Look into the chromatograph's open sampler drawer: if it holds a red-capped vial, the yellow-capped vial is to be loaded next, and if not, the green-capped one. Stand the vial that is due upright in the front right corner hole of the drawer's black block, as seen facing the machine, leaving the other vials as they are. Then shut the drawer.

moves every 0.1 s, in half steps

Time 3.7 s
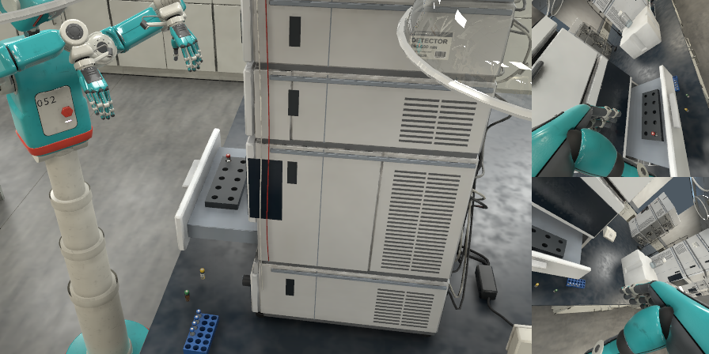C535 R409656539500600500559500419063t510492581i514569582m503570583r492570580l481569568e351629529 L448652586500600500441500581063t510508581i514431582m503430583r492430580l481431568e430641647

R496500500 L496500502
hold
Lr500507501l500501501
R496498502 Li501500500m501500500r500528496l501516505
Li502500500r501542478l504536497
Lm501500500r502533465l505540479
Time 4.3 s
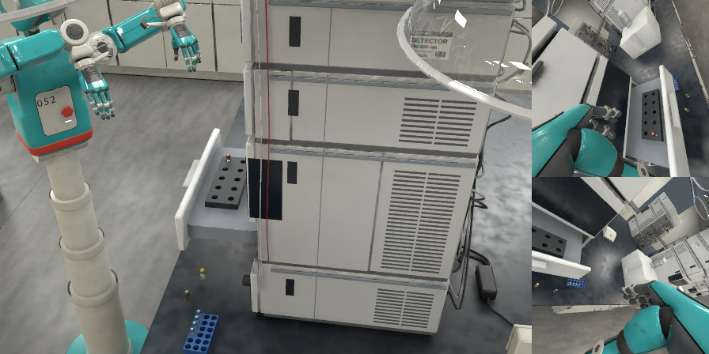C535 R409656539500600500559500419063t510492581i514569582m503570583r492570580l481569568e351629529 L448652586500600500441500581063t510508581i515431582m503430583r492459575l483450572e430642647

Lr501515472l503525470
Lr500502486l501507477
Lr500500497l500500490
Lr500500498
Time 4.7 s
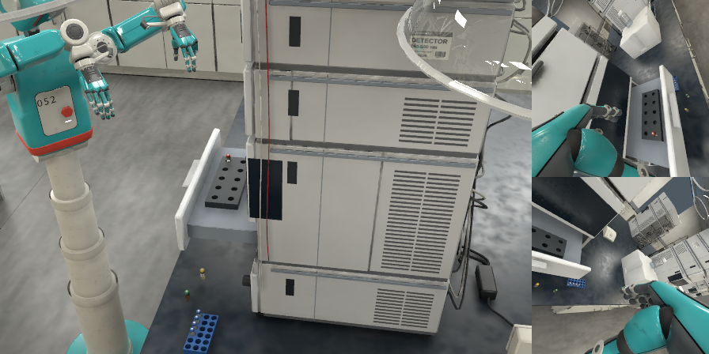C535 R409656539500600500559500419063t510492581i514569582m503570583r492570580l481569568e351629529 L448652586500600500441500581063t510508581i516431582m504430583r493474546l486474542e430642647

R496504500 L495502503
R496514500e502516499 L495512503l500500499e500512500
R496526500e504532500 L496528502r500500499e499526498
R496540502e504544500 L496542502r500500499l500500499e499540498
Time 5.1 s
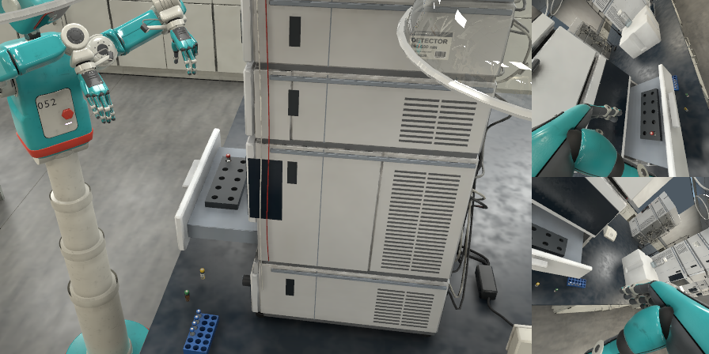C535 R409659539500600500559500419063t510492581i514569582m503570583r492570580l481569568e351633529 L448655586500600500441500581063t510508581i516431582m504430583r493474545l486475541e430645647

R496550502e504550498 L496552502r500500499e505554497
R496554502e505552496 L496554502r500500499l500500499e507560497
R496548500e503548497 L496548502e505552496
R496544500e504546498 L495544503e505550496
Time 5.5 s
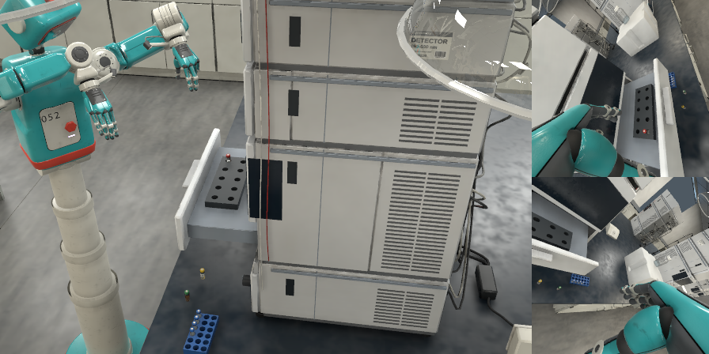C535 R409670539500600500559500419063t510492581i514569582m503570583r492570580l481569568e351643528 L449665586500600500441500581063t510508581i516431582m504430583r493474544l485475540e431656647

R494542501e504546498 L495542503e503548497
R496542502e504546498 L495542503e501544497
R496544502e504546498 L496544502e503546497
R496544502e504546498 L496544502e505548496
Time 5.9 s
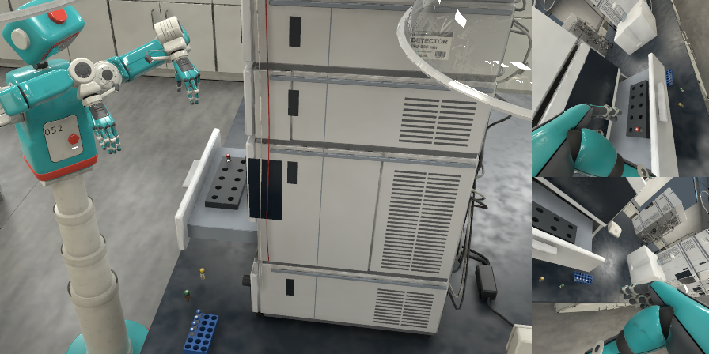C535 R409678539500600500559500419063t510492581i514569582m503570583r492570580l481569568e352652528 L448673586500600500441500581063t510508581i516431582m504430583r493474544l485475540e432666646

R496540500e504544498 L496542502e503546497
R496540500e504544498 L495540503e501544497
R496538500e504544498 L495538504e500540500
R496530502e504540500 L495532504e496530502
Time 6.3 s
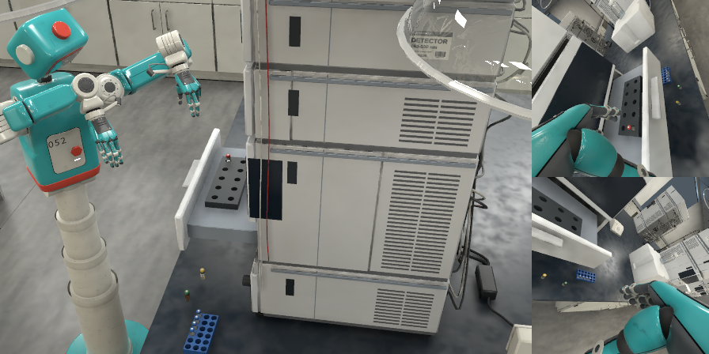C535 R409688539500600500559500419063t510492581i514569582m503570583r492570580l481569568e352661527 L448683586500600500441500581063t510508581i516431582m504430583r493474544l485475540e432675646

R496516502e503526503 L496518502e496514500
hold
hold
hold
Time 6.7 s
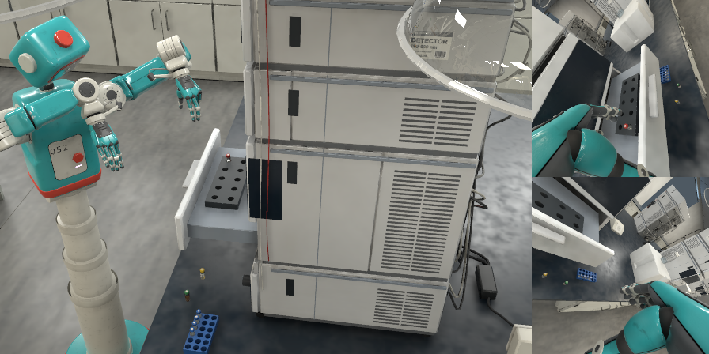C535 R409690539500600500559500419063t510492581i514569582m503570583r492570580l481569568e352664528 L448686586500600500441500581063t510508581i516431582m504430583r493474544l485475540e431677646

L495500503
hold
L496502502t500493501i500505501m500506500l501500500
L490516493497506499500t500486501i500514501m500512500
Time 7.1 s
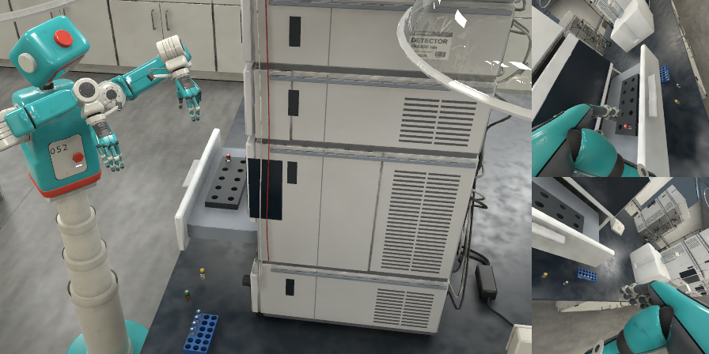C535 R409690539500600500559500419063t510492581i514569582m503570583r492570580l481569568e352664528 L448686586500600500441500581063t510506582i516432582m504432583r493474544l486475540e431678646

L482530484497512497500t500487500m500512500e510528498
L471550471493520494500t500490500i500510500m500512500e492506512
L465568463490524493500t500491500i500509500m500511500
L458582458489528494500t500489499i499505499m500506499r500500499l500500499
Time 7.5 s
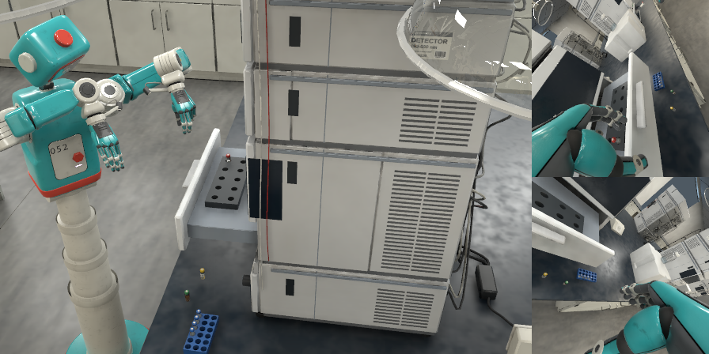C535 R409690539500600500559500419063t510492581i514569582m503570583r492570580l481569568e352664528 L444696580503600495452506588034t510491582i516447583m504447583r493474544l486475540e430680648

L459586453489530494500t500496500i500503500m500504500
L459586449489524496500t501489498i499506499m500505499
L461586443492512497500t502481494i499512498m500510497r500500498l500500499
L463584438495498498500t500502500i500501500m501500500r500500501l500500501
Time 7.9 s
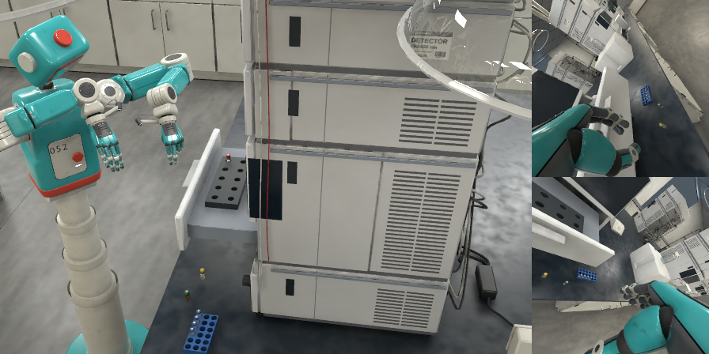C535 R409690539500600500559500419063t510492581i514569582m503570583r492570580l481569568e352664528 L436714569505599488467513593012t511478580i515456582m504455581r493474543l486474539e434685644

L465580433497486499500i501496501l500500501
L466578432499480498500m500495502r500500501
L469578433499480498500
L476582438499478498500
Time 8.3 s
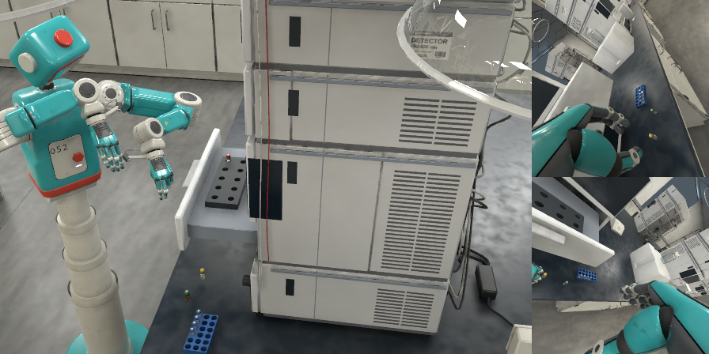C535 R409690539500600500559500419063t510492581i514569582m503570583r492570580l481569568e352664528 L429731555506599488456514589024t510486582i516452583m504452583r493474544l486474540e439708625

L487582444499474498500
L504578456500470500500
L520572467500468500500
L532564474499470498500e483526473
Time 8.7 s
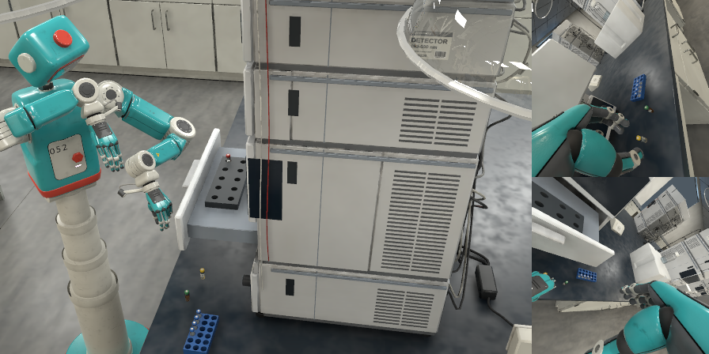C535 R409690539500600500559500419063t510492581i514569582m503570583r492570580l481569568e352664528 L430748545508599489439513578025t510486582i516452583m504452583r493474544l486474540e433721614

L539556480499476498500
L544550482499480498500
L546548485500482500500
L549546486500482500500
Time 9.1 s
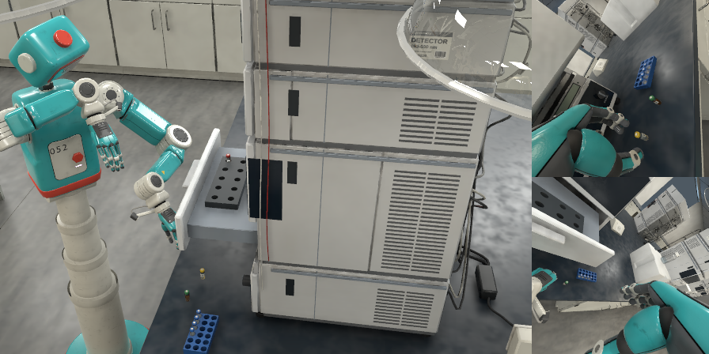C535 R409690539500600500559500419063t510492581i514569582m503570583r492570580l481569568e352664528 L440760541510599491427514567025t510486582i516452583m504452583r493474544l486474540e431724610

L551546486500482500500
L551544486499482498500
L547542487499482498500
L537534490500484500500
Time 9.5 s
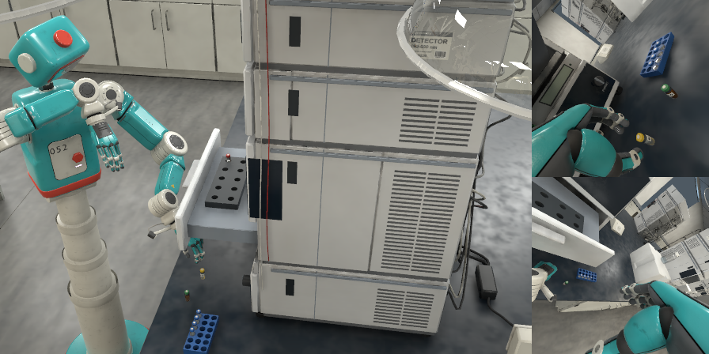C535 R409690539500600500559500419063t510492581i514569582m503570583r492570580l481569568e352664528 L451769538512599492419514557025t510486582i516452583m504452583r493474544l486474540e428726604

L528524494500488500500
L514512498
hold
hold
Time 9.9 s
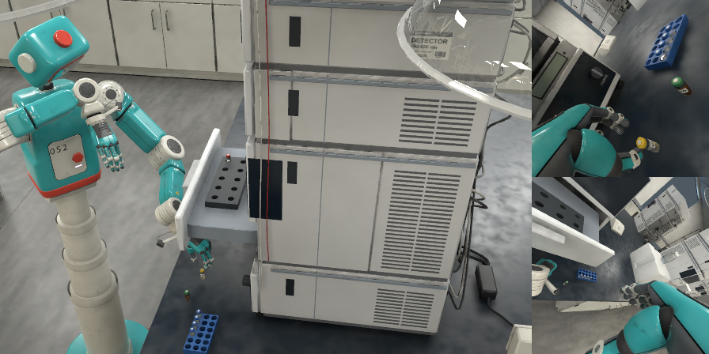C535 R409690539500600500559500419063t510492581i514569582m503570583r492570580l481569568e352664528 L455773537512599493416514553025t510486582i516452583m504452583r493474544l486474540e427727601

hold
hold
hold
L494496501
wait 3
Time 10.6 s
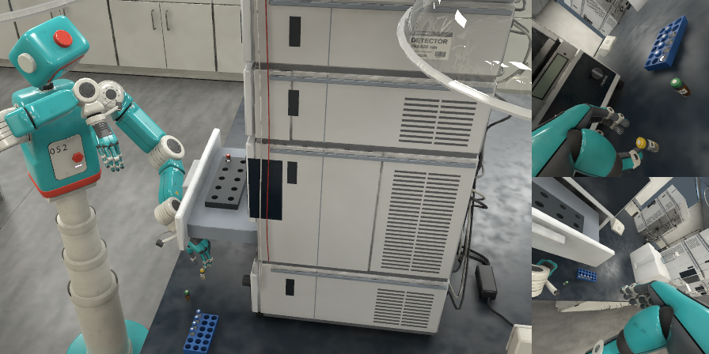C535 R409690539500600500559500419063t510492581i514569582m503570583r492570580l481569568e352664528 L454773537512599493416514553025t510486582i516452583m504452583r493474544l486474540e427727601

L499510503500498500500
L501522502
L498526501
L496524502497500499500
